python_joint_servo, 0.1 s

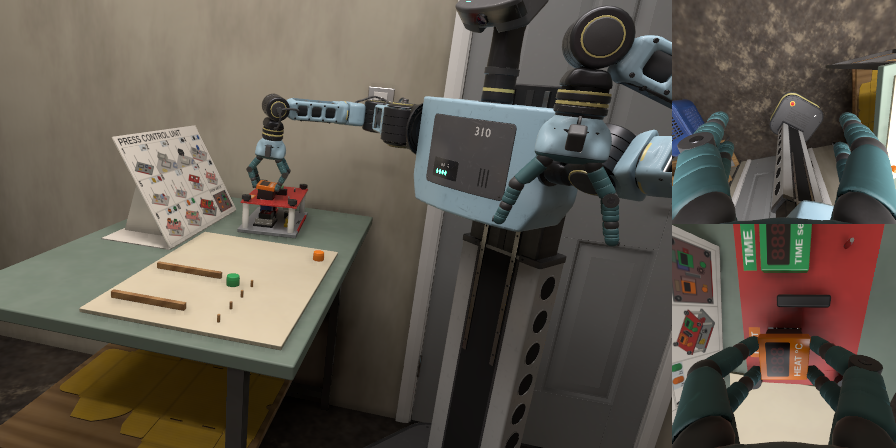R joints 91 126 -90 110 -96 89 25, 221 -608 939, 0 -11 -99, -77 63 -7, 47, tips 19 -31 130, 19 32 131, -19 32 131, -19 -32 131. L joints 133 85 -98 133 -63 112 -9, 301 299 1092, 0 0 -100, 48 -88 0, 112, tips 19 66 131, 19 -66 131, -19 -66 131, -19 66 131. Torso joints 667. Base. Camera 894 606 1237, -59 -76 -28, -80 59 9
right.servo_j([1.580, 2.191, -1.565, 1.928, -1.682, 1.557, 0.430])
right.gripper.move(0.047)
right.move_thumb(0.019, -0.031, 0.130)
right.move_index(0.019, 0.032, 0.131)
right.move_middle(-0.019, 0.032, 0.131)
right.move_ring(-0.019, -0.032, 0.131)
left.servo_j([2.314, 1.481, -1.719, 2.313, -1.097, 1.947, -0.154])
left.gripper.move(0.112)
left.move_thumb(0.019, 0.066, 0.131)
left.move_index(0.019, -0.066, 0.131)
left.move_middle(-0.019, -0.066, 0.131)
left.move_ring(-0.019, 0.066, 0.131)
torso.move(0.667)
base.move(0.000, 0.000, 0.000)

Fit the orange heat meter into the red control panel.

right.servo_j([1.589, 2.166, -1.575, 1.862, -1.628, 1.574, 0.387])
right.gripper.move(0.032)
right.move_thumb(0.019, -0.018, 0.127)
right.move_index(0.019, 0.010, 0.126)
right.move_middle(-0.019, 0.010, 0.125)
right.move_ring(-0.019, -0.011, 0.126)
left.servo_j([2.313, 1.481, -1.719, 2.314, -1.099, 1.946, -0.154])
